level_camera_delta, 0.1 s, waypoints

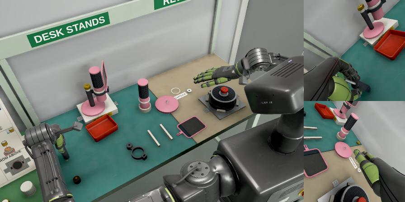R 240 730 770, -4 100 4, -87 -5 48, 30, tips 56 104 75, 27 143 97, 4 154 102, -17 145 97, -40 122 85. L -357 750 532, 0 100 0, 37 0 -93, 14, tips 15 -31 124, 24 -61 125, 6 -60 125, -10 -42 56, -22 -42 51. Base. Camera 1647, -3 71 71, 100 4 0

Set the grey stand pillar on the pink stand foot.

R461553481504500504500t500501500i500500500m500500500r500500500l500500501 L554481501500499500486t502481494i498510497m500508496r500500500l500500500 B500500500
